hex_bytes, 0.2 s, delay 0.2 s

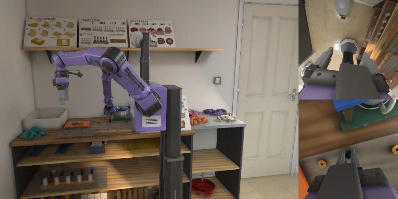R -355 532 1960, -3 94 34, 100 0 8, 19. L -448 209 1159, 0 100 0, -18 0 98, 94. Base. Camera 1417, 0 17 98, 100 0 0

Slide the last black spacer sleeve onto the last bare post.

8F882F62E800800800FFF800800800800800800000800800800
